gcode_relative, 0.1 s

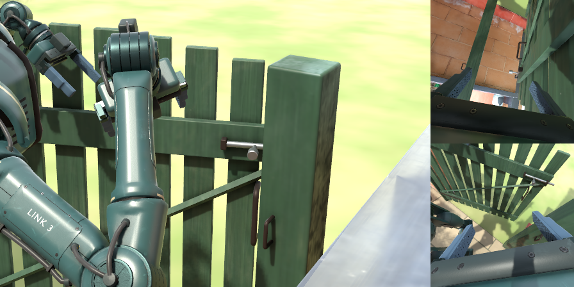R 324 -112 1186, 23 73 -65, 94 1 34, 110. L 278 378 1096, 63 -43 -65, 57 82 0, 110. Camera 116 -1176 1561, 27 89 -36, 96 -28 3

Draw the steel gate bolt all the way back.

T1 G91 G1 X0.3 Y0.2 Z8.3
T2 G91 G1 X0.2 Y0.2 Z9.0
